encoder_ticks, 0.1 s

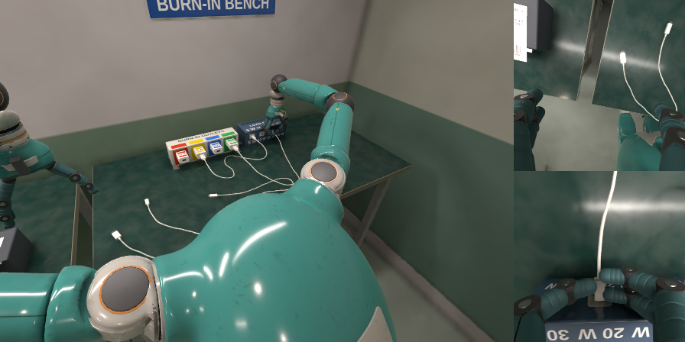R joints 130 90 -100 70 -71 87 101, 573 -492 46, 2 3 -100, 11 99 3, 4, tips 0 -11 130, 12 8 130, -12 11 131. L joints 141 97 -67 113 -56 115 -33, 390 301 224, -1 0 -100, 0 -100 0, 126, tips 0 75 145, 12 -74 147, -12 -74 147. Torso joints 297. Base. Camera -158 182 600, 62 -49 -62, -61 -79 2
3526,3077,915,2843,1241,3033,3202,4,0,-11,130,12,8,130,-12,11,131,3657,3147,1291,3337,1412,3357,1676,126,0,75,145,12,-74,147,-12,-74,147,297,0,0,2048

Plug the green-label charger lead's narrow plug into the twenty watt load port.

3518,3054,917,2804,1245,3033,3186,0,0,3,120,12,-2,124,-12,-2,124,3655,3144,1290,3334,1409,3356,1675,126,0,75,145,12,-74,147,-12,-74,147,297,0,0,2048
